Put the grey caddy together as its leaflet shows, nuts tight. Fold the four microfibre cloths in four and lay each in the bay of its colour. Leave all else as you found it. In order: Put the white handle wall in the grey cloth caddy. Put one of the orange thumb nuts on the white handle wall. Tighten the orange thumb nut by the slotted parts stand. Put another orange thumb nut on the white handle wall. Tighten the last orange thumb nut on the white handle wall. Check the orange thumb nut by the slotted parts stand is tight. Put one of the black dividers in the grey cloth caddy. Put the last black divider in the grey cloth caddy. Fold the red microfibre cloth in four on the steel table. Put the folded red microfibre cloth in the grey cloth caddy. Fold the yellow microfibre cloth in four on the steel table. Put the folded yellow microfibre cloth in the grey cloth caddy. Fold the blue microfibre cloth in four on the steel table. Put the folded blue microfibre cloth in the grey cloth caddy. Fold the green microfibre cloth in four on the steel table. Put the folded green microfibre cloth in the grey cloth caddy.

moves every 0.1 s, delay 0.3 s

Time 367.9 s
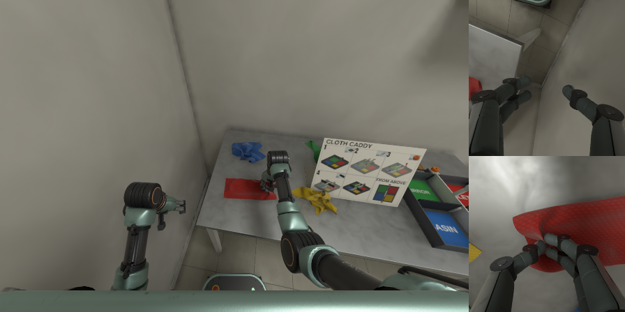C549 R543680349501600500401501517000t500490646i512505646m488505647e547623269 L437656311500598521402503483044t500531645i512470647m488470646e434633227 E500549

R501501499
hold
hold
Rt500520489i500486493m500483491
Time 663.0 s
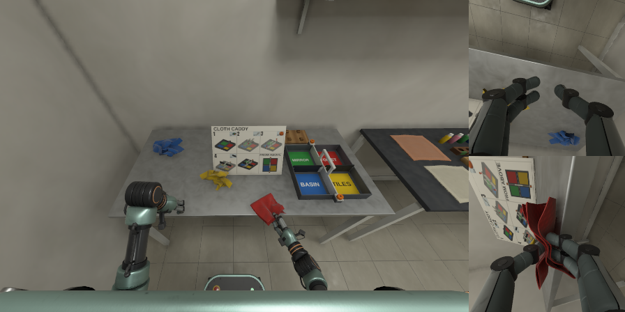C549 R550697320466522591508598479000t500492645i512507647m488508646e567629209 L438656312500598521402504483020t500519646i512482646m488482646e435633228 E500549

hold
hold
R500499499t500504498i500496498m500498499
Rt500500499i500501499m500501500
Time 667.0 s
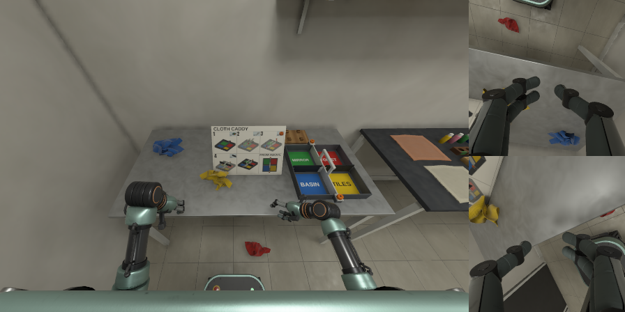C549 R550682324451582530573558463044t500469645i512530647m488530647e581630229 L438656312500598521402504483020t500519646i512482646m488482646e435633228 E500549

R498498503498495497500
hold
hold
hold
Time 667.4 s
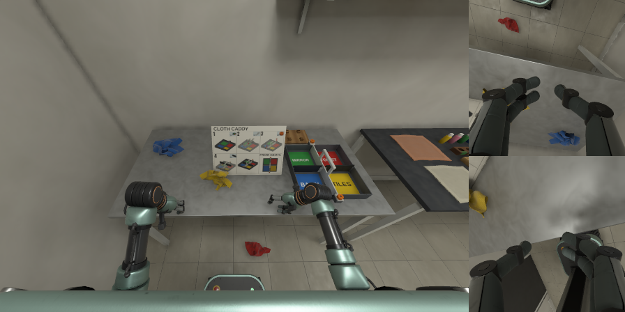C549 R549681328456588516583547471044t500469645i512530647m488530647e575631239 L438656311500598521402504483020t500519646i512482646m488482646e435633227 E500549

hold
B496495500
B490485500
B482474500
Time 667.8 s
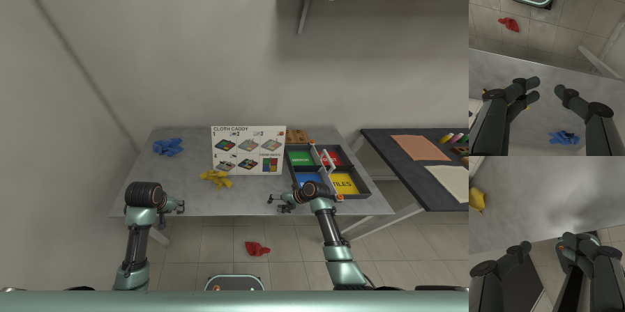C549 R549681328456588516583547471044t500469645i512530647m488530647e575631239 L438656311500598521402504483020t500519646i512482646m488482646e435633227 E500549

B475464501
B469456501
B464449501
B461445500
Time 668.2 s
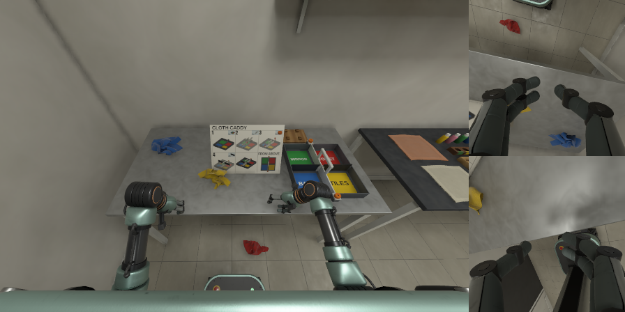C549 R550681327456588516583547471044t500469645i512530647m488530647e580631236 L439656310501598520402504483020t500519646i512482646m488482646e439633224 E500549

R500499500 B461445500
B462446500
B465449501
B469455501
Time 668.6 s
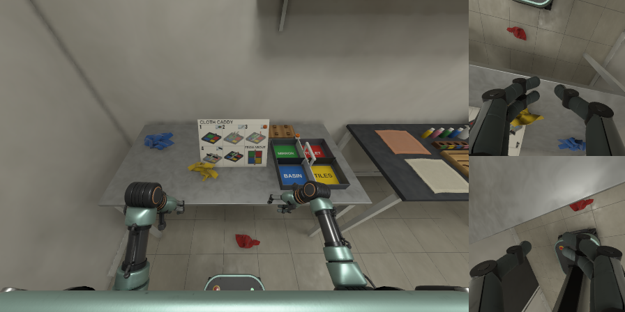C549 R549681328456588516583547471044t500469645i512530647m488530647e578631237 L438656311500598521402504483020t500519646i512482646m488482646e437633225 E500549

B474462500
B480472500
B488483500
hold
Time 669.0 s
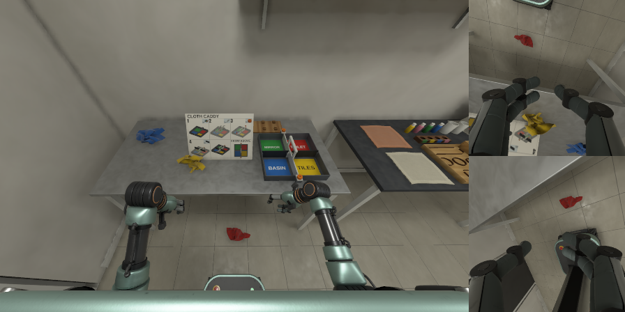C549 R548681328455588516583547471044t500469645i512530647m488530647e576631239 L437656312500598521402503483020t500519646i512482646m488482646e435633227 E500549

hold
hold
hold
hold
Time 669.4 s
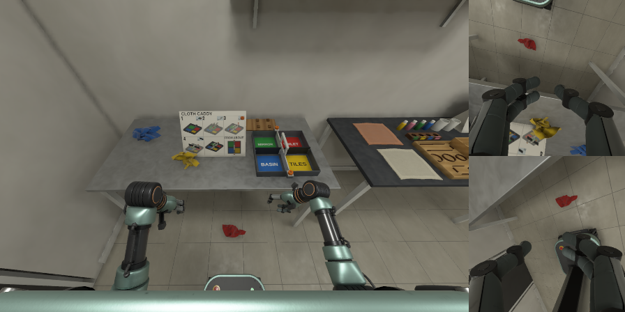C549 R548681329455588516583547471044t500469645i512530647m488530647e574631240 L437656312500598521402503483020t500519646i512482646m488482646e433633229 E500549

hold
hold
hold
hold
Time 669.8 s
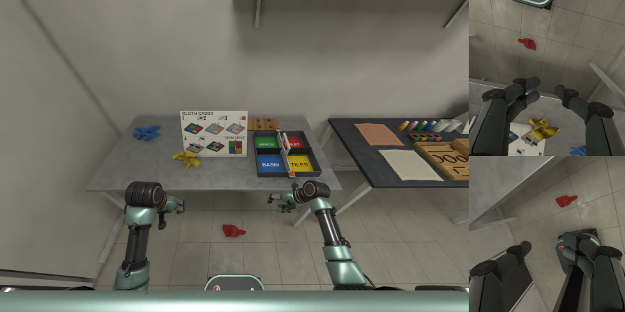C549 R549681328456588516583547471044t500469645i512530647m488530647e576631239 L438656311500598521402504483020t500519646i512482646m488482646e435633227 E500549

hold
hold
R500500498 L500500498
R500503498e500504500 L500503498e500504500
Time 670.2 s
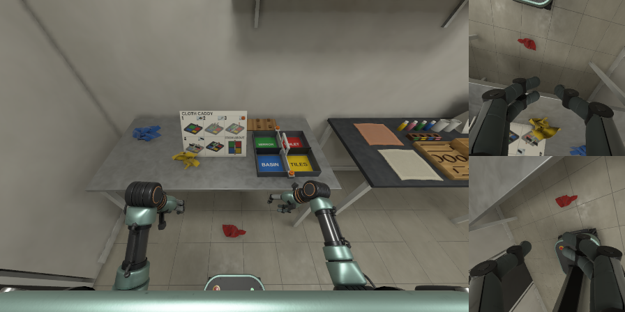C549 R549681328456588516583547471044t500469645i512530647m488530647e576631239 L438656311500598521402504483020t500519646i512482646m488482646e435633227 E500549

R500506499e500508501 L500506499e500508501
R500510500e500511501 L500510500e501512502
R500513500e500514501 L500513500e500514501
R500517499e500518500 L500517499e500518500
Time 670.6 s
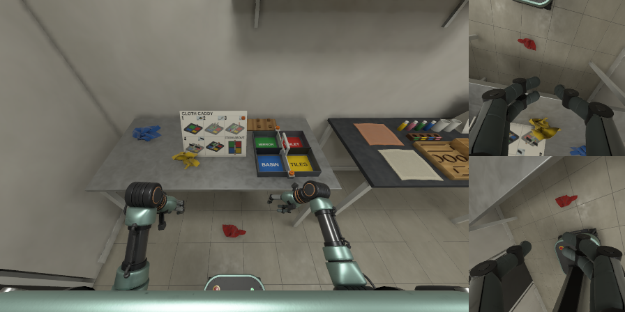C549 R549681328456588516583547471044t500469645i512530647m488530647e575631239 L438656311500598521402504483020t500519646i512482646m488482646e434633227 E500549

R500519499e500521500 L500520498e500521500
R500522499e500522500 L500522499e500522500
R500526499e499522500 L500526499e500522499
R500526499e499522500 L500526499e500522498
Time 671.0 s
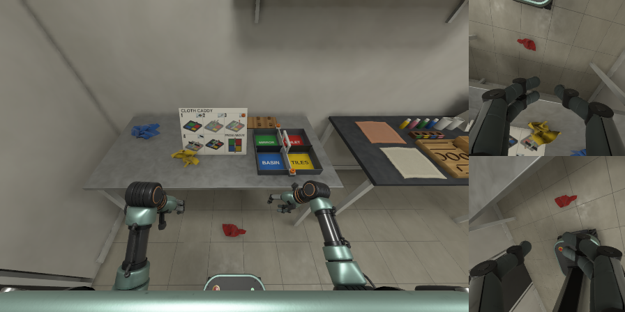C549 R549681328456588516583547471044t500469645i512530647m488530647e575631239 L438656311500598521402504483020t500519646i512482646m488482646e435633227 E500549

R500523499e499522500 L500524499e500522499
R500521499e500522500 L500521499e500522501
R500522499e499522501 L500522499e500522501
R500520499e500522501 L500520499e500522501
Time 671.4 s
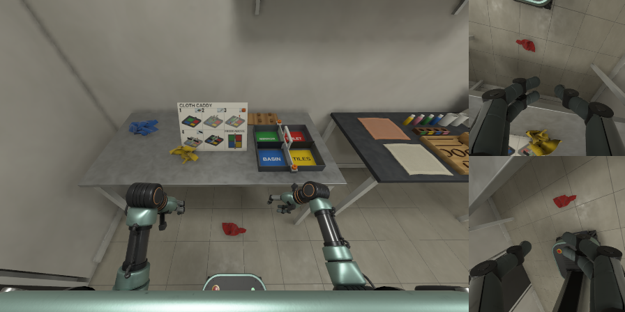C549 R549683328456588516583547471044t500469645i512530647m488530647e575632239 L438658311500598521402504483020t500519646i512482646m488482646e435634226 E500549

R500520500e500522501 L500520499e500522501
R500521500e500522501 L500521499e500522501
R500523499e499522500 L500523499e500522500
R499520499e500522500 L500521499e500522500
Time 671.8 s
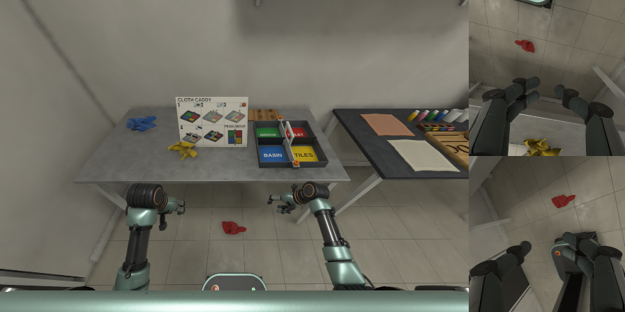C549 R549683328456588516583547471044t500469645i512530647m488530647e575632239 L438658311500598521402504483020t500519646i512482646m488482646e435634227 E500549

R500520499e500522500 L500520499e500522501
R500521499e500522500 L500521499e500522501
R500521499e500522500 L499521500e500522501
R500521499e500522500 L499521499e499522501
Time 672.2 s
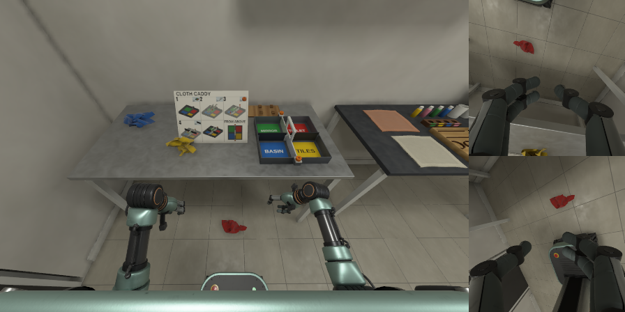C549 R549683328456588516583547471044t500469645i512530647m488530647e575632239 L438658311500598521402504483020t500519646i512482646m488482646e435634227 E500549

R500520499e500522501 L500520499e500522501
R500521499e500522501 L500521499e500522500
R500522499e500523501 L500522499e500523500
R500523500e499523501 L500523499e500523500
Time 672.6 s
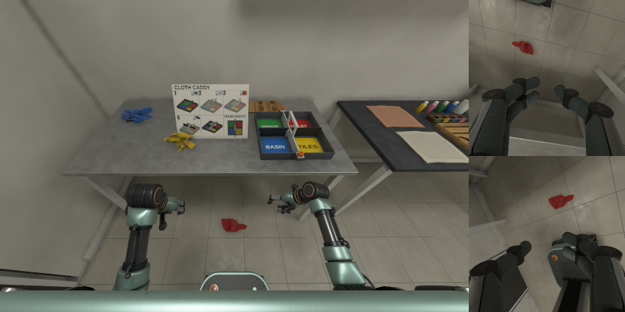C549 R549683328456588516583547471044t500469645i512530647m488530647e575632239 L438658311500598521402504483020t500519646i512482646m488482646e435634227 E500549

R500521500e500522501 L500521499e500522501
R500520499e500522500 L500521499e500522501
R500521499e500523500 L500522499e500523501
R500521499e500523500 L500521500e500523501
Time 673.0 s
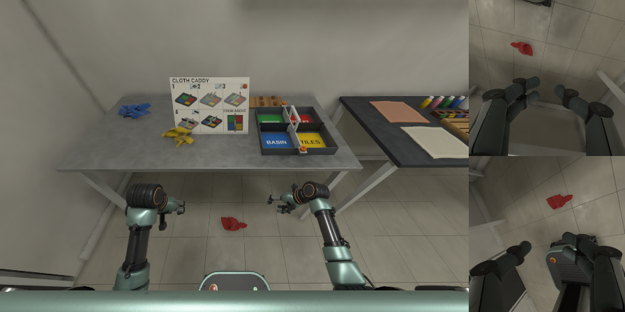C549 R549683328456588516583547471044t500469645i512530647m488530647e575632239 L438658311500598521402504483020t500519646i512482646m488482646e435634227 E500549

R500522500e499523501 L500522500e500523501
R499522500e499523501 L500522500e500522500
R499521499e500522500 L500521499e500522500
R500521499e500522500 L500521499e500522500
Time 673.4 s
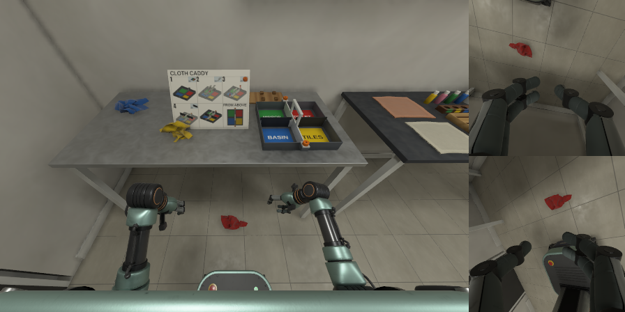C549 R549682328456588516583547471044t500469645i512530647m488530647e575632239 L438658311500598521402504483020t500519646i512482646m488482646e435634227 E500549

R500521499e500522500 L500521499e500522500
R500521499e500522501 L500522499e500522500
R500520500e500522500 L500520499e500522501
R500521500e500522500 L500521499e500522501
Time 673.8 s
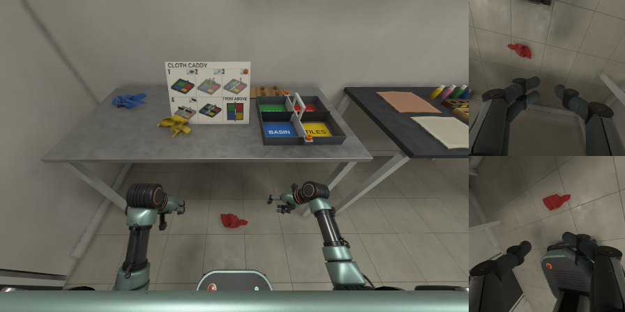C549 R549683328456588516583547471044t500469645i512530647m488530647e575632239 L438658311500598521402504483020t500519646i512482646m488482646e435634227 E500549

R500521500e500522500 L500520500e500522501
R500522499e500522500 L500522500e500522500
R500521499e500522500 L500521499e500522500
R500521499e500522500 L500522499e500522500
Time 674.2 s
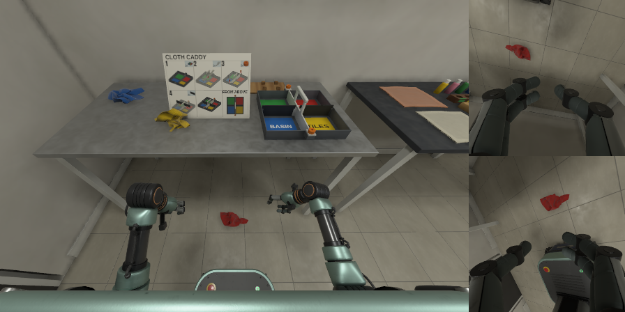C549 R549682328456588516583547471044t500469645i512530647m488530647e575631239 L438658311500598521402504483020t500519646i512482646m488482646e435633227 E500549

R500521499e500522500 L500521499e500522500
R500520499e500522500 L500520499e499522501
R500517500e501522501 L500516499e499522502
R500513500e501520501 L499514500e499520504
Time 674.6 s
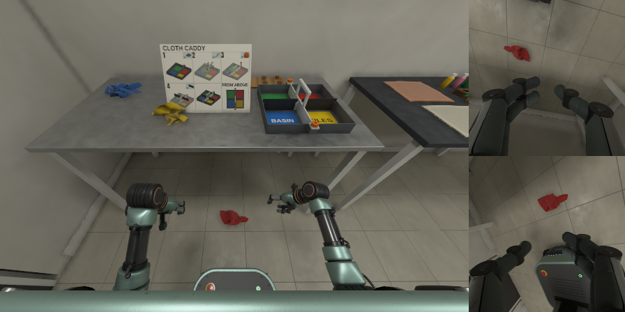C549 R549683328456588516583547471044t500469645i512530647m488530647e575632239 L438658311500598521402504483020t500519646i512482646m488482646e435634227 E500549

R500509500e501514501 L499509500e499514503
R500506499e500507500 L500506500e500508501
L500503499
hold
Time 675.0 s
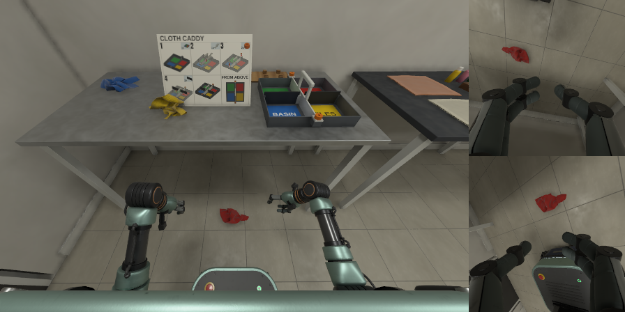C549 R549681328456588516583547471044t500469645i512530647m488530647e575632239 L438656311500598521402504483020t500519646i512482646m488482646e434633228 E500549

hold
hold
hold
R500502500 L500502499
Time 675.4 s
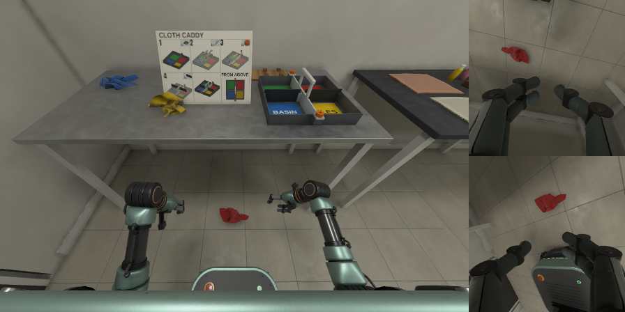C549 R549681328456588516583547471044t500469645i512530647m488530647e576631239 L438656311500598521402504483020t500519646i512482646m488482646e435633228 E500549

R500505500e500506501 L500505499e500506501
R500509500e500511501 L500509500e500511501
R500512499e500515500 L500512500e500515502
R500514500e500517500 L500515500e500517501
R500519499e500520500 L500519499e500520500
